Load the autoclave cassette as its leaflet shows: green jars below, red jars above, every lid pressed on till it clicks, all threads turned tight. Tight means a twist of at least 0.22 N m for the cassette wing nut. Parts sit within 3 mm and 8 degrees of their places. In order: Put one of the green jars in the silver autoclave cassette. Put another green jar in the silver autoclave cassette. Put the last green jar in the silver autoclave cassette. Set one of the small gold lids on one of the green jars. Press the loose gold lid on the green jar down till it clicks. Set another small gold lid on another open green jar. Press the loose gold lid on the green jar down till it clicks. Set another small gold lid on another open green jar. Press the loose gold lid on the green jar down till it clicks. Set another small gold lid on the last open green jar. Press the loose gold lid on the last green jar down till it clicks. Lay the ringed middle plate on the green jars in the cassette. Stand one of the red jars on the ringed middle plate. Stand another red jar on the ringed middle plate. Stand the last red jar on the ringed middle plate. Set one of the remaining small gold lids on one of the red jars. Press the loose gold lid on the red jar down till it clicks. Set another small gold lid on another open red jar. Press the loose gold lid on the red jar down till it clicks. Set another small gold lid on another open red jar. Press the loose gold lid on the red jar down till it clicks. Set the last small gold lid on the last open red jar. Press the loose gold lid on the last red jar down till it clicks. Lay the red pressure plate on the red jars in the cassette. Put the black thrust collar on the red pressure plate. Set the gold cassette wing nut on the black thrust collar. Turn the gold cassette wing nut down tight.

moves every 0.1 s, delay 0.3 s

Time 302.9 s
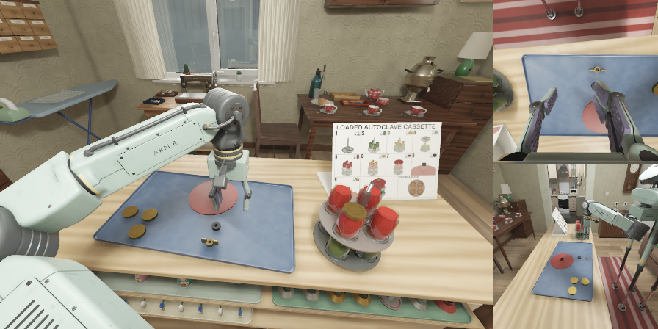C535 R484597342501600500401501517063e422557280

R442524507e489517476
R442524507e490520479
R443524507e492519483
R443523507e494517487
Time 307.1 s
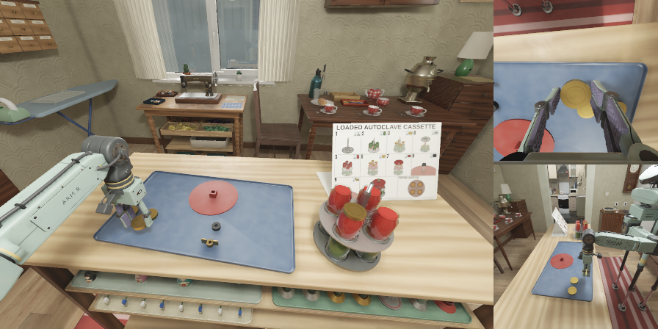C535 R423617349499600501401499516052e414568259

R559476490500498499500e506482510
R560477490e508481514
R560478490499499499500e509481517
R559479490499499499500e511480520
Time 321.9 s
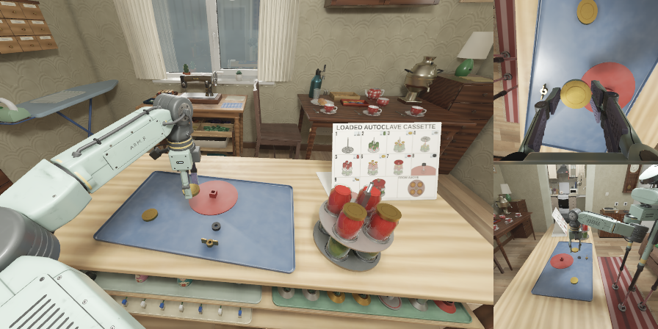C535 R462600366499600500490500600051e426556286

R561489494
R561488494
R559489494
R560488494e530488526
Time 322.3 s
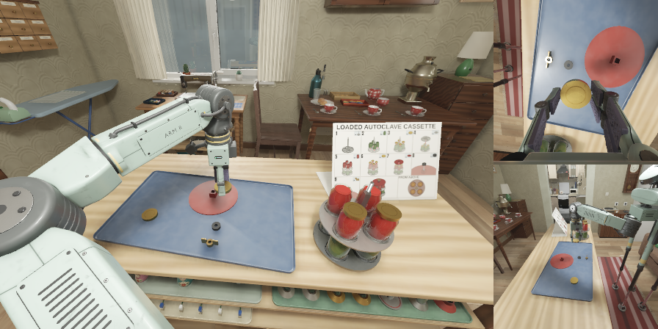C535 R489595363500600500490500600051e434551296

R560487494e534485525
R560487494e536486524
R560487494e539488523
R559487494e541494524
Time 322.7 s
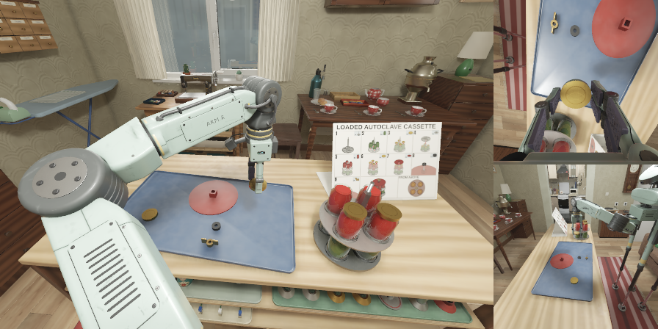C535 R514590361500600500490500600051e447546307

R560487493e545496524
R559488494e546501523
R555489494e546505522
R550491495e543502516
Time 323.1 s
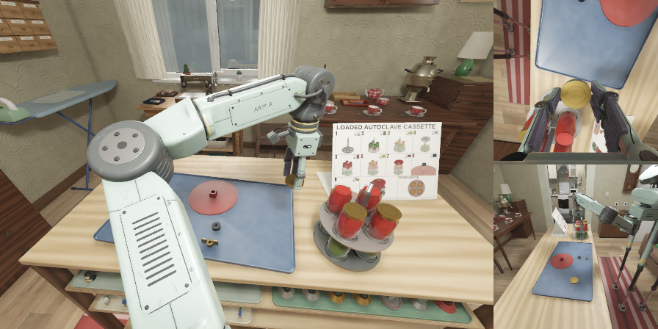C535 R541584358500600500490500600051e465542318

R538493496e534498509
R526495497e523497504
R512498499
hold
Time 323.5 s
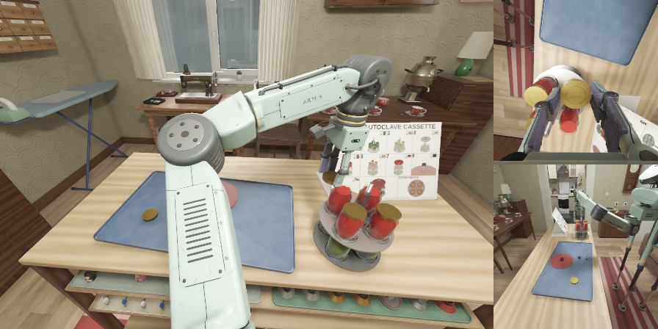C535 R563580356500600499490500600051e484543325

hold
hold
R500508500
R500516501
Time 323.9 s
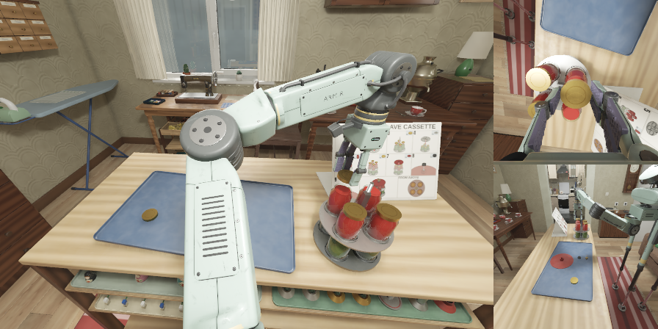C535 R568579355500600500490500600051e486542325

R500519501
R500517500
R499513499
R499510500e498501500
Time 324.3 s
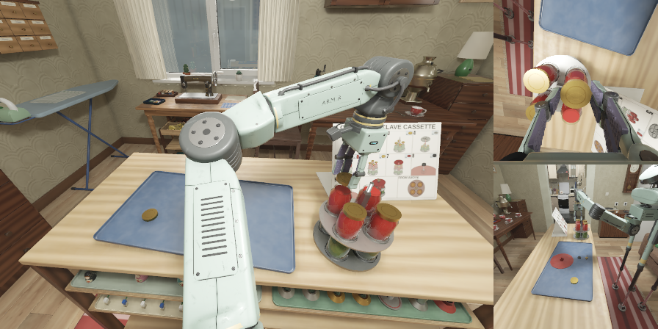C535 R568584356500600500490500600051e485545327

R500507500
R500504500
hold
hold
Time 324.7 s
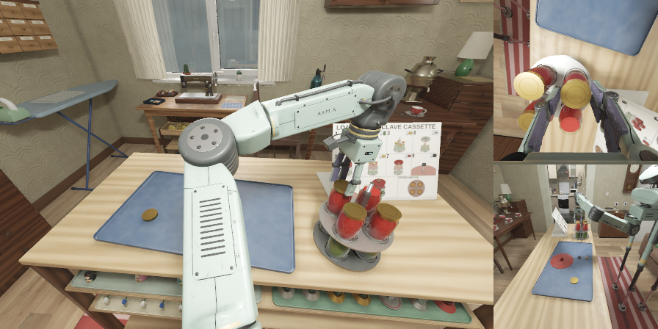C535 R568589355500600500490500600051e484546327

hold
R501500500500500500510
hold
R500500500
hold
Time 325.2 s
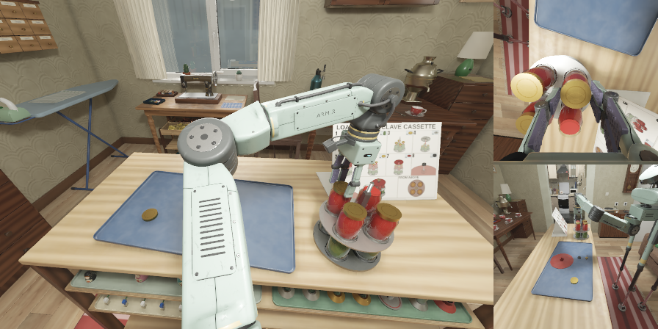C535 R568589355500600500490500600051e484547327

R500498500
R500495500
R500494500
R500494500
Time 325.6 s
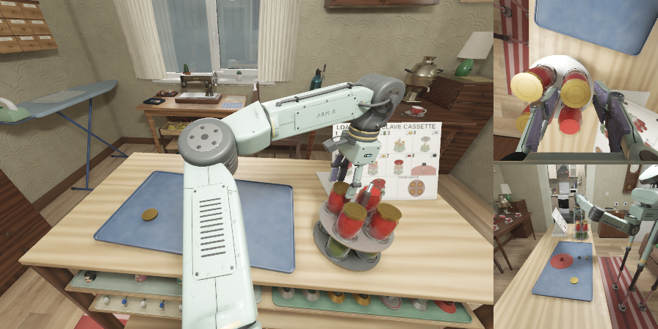C535 R568589355500600500490500600061e484547327

R500496500
hold
hold
R500500500500500500469
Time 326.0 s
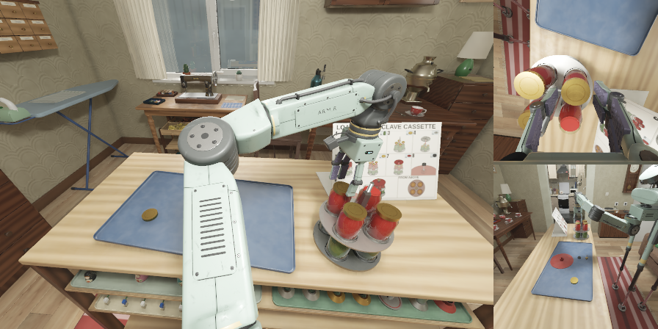C535 R568587356500600500490500600061e485546327

hold
hold
hold
hold
hold
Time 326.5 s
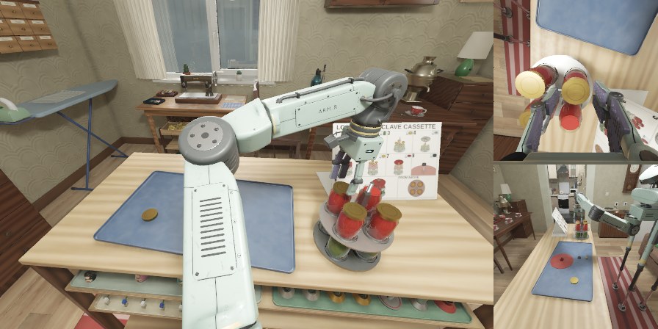C535 R568587356500600500490500600054e485546327

hold
hold
hold
hold
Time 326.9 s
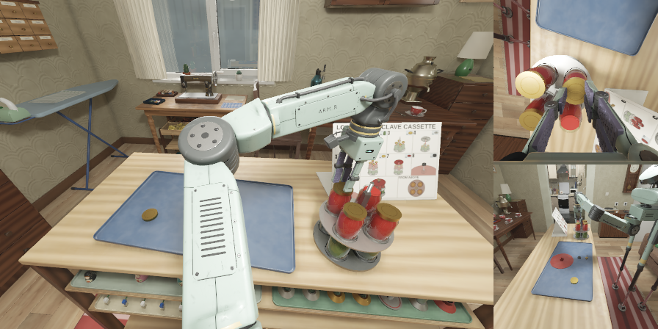C535 R568587356500600500490500600030e485546327

R500504500
R500507500
R500509501
R500511501
R500515501
R500518501
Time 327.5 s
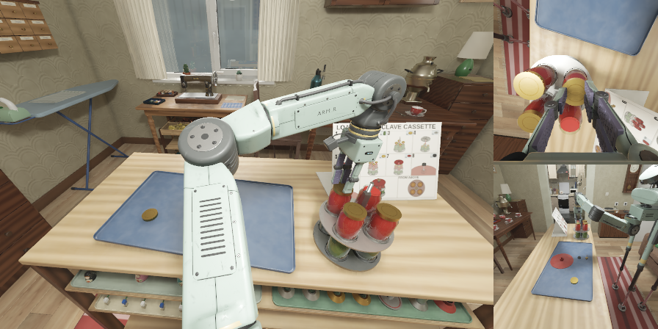C535 R568588356500600500490500600030e484547327

R501518502
R501518502499500501497
R500518502499500501508
hold
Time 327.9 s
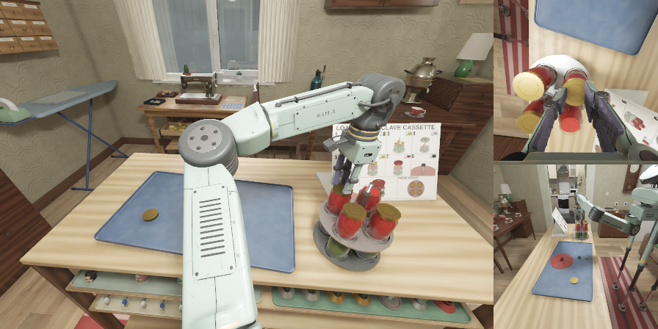C534 R568589356501600501490499600031e485548328

hold
hold
R500505501e499498499
R498491500e500492496
R493479499500500500490e497489494
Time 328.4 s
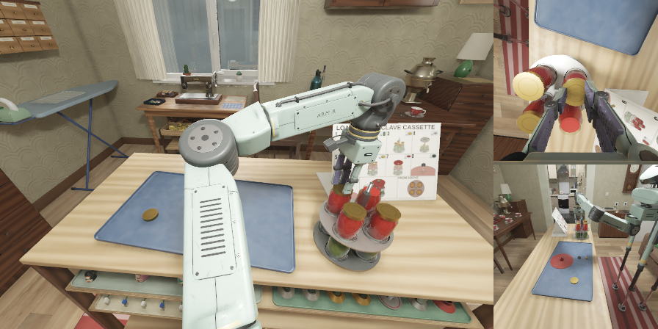C535 R568589356501600501490499600030e485548328

R485470498500500500534e491487492
R469476500e478490490
R454486503e464497488
R444495503500501500500e455503485
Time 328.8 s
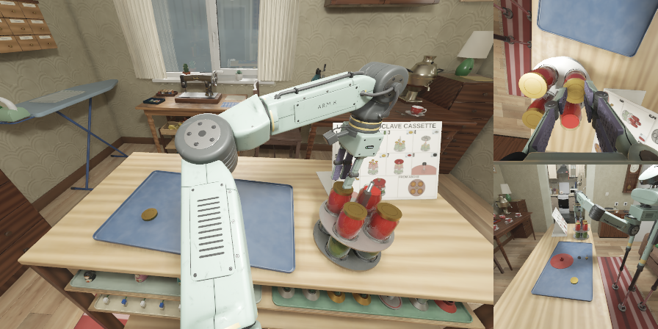C535 R565581355500600500491500600027e483543325

R441500503e453507483
R440506504499501500500e454511482
R439510505499502501500e456514481
R440514505e458516479
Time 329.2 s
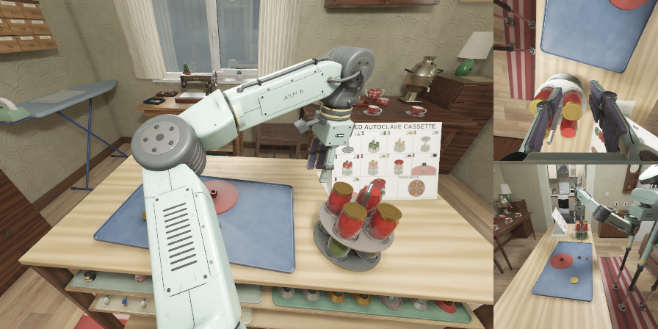C535 R542577356500600501491499600056e464544318

R440518505500502501500e460518478
R442521506500502500500e463520477
R444523506499502500500e467507470
R444525506499502501500e471504469
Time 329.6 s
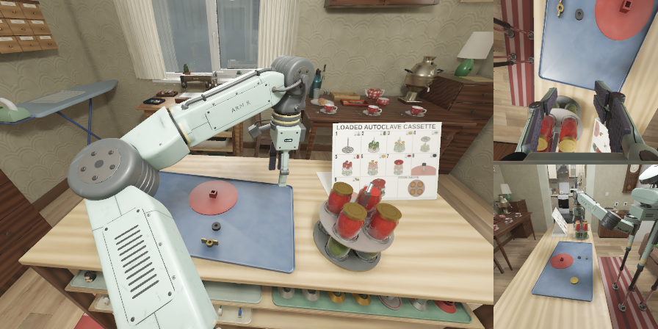C535 R516583358500600500494500600063e446551309

R444526506500502501500e473513473
R443527507e475514473
R443526507500502500500e479505471
R443525506e482506473
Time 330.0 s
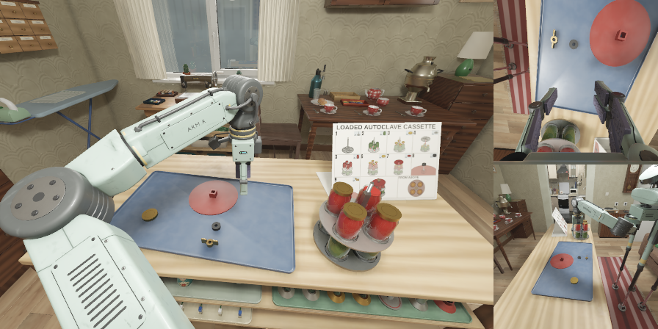C535 R492594361500600500497500600063e432556297

R443524506500502501500e484513478
R444523507500502501500e486517482
R442524507e487517482
R443523506501501500500e490515486
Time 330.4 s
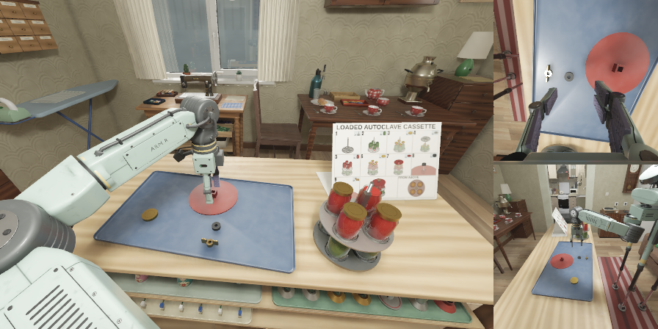C535 R467605364501600499500501600063e424560286

R443523507501502501500e492515489
R443524507500502501500e494514492
R443524507e496513495
R447522507e498511499
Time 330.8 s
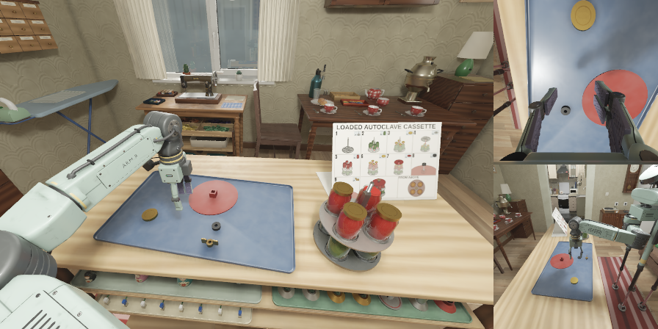C535 R442615366501600500502500600063e420567280

R452520507
R465515505
R476510504
R489504503
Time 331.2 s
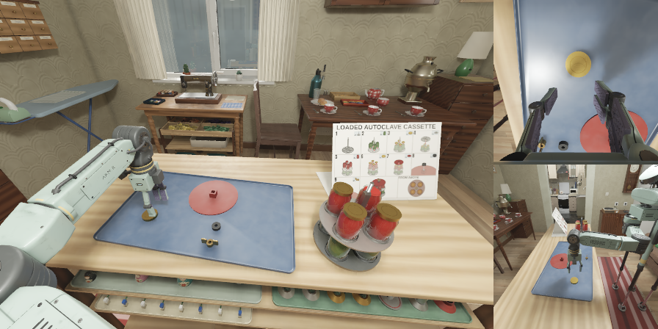C535 R419625369501600499503501600063e419573279

R497501501
hold
hold
R500506501
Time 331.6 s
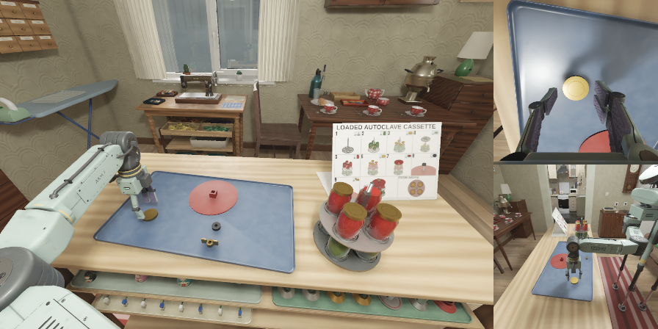C535 R412627370500600499503501600063e419575280

R500512501
R500515500
R501513500
R500510500e500501498
